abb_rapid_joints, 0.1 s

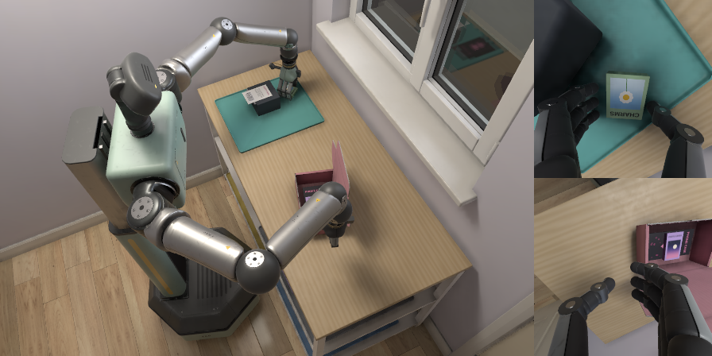R joints 107 42 -109 95 -72 18 54, 566 -205 949, 0 20 -98, 0 98 20, 22, tips 0 -21 145, 23 19 146, 0 19 146, -23 19 147. L joints 92 58 -126 55 -61 20 -32, 529 608 785, 0 -1 -100, 57 82 -1, 70, tips 0 44 145, 23 -43 147, 0 -43 147, -23 -43 147. Torso joints 705. Base. Camera 397 -811 2202, -1 56 -83, 99 -9 -7
T_ROB_R: MoveAbsJ [106.5,42.3,-108.8,95.0,-71.7,18.3,54.0], vmax, fine, tool0;
T_ROB_R: g_MoveTo 21.7;
T_ROB_R: Set_thumb [0.0,-20.7,144.7];
T_ROB_R: Set_index [23.0,19.5,146.5];
T_ROB_R: Set_middle [0.0,18.7,146.3];
T_ROB_R: Set_ring [-23.0,19.3,146.8];
T_ROB_L: MoveAbsJ [92.4,58.0,-126.5,55.4,-61.2,20.4,-32.5], vmax, fine, tool0;
T_ROB_L: g_MoveTo 69.8;
T_ROB_L: Set_thumb [0.0,44.4,145.1];
T_ROB_L: Set_index [23.0,-42.9,146.7];
T_ROB_L: Set_middle [0.0,-43.1,146.8];
T_ROB_L: Set_ring [-23.0,-42.7,146.7];
Set_torso [704.8];
Set_base [0.0,0.0,0.0];

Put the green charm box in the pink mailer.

T_ROB_R: g_MoveTo 21.8;
T_ROB_R: Set_thumb [0.0,-20.2,144.9];
T_ROB_R: Set_index [23.0,19.4,146.5];
T_ROB_R: Set_ring [-23.0,19.2,146.9];
T_ROB_L: MoveAbsJ [91.9,57.7,-126.3,55.1,-60.7,20.4,-32.3], vmax, fine, tool0;
T_ROB_L: g_MoveTo 60.6;
T_ROB_L: Set_thumb [0.0,39.6,145.1];
T_ROB_L: Set_index [23.0,-37.1,146.7];
T_ROB_L: Set_middle [0.0,-37.1,146.8];
T_ROB_L: Set_ring [-23.0,-37.8,146.7];
Set_base [0.0,-0.1,0.0];
